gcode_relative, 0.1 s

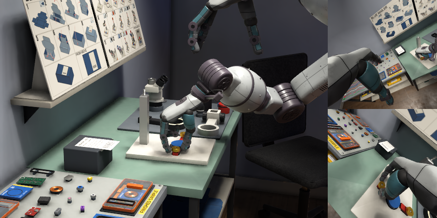R 742 146 46, 1 0 -100, 97 25 1, 15, tips 16 34 154, 29 82 156, 8 55 88. L 567 445 426, 0 0 -100, -100 0 0, 119, tips 22 14 152, 30 -130 154, 6 -130 154. Base. Camera 436 1715 662, 21 -93 -30, -98 -22 1

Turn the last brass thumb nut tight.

T1 G91 G1 X0.0 Y0.0 Z0.0 A0.0 B0.0 C0.0 S2.7
T1 M100 (thumb) -2.5 2.9 -0.4
T1 M100 (index) 2.1 -3.0 -0.4
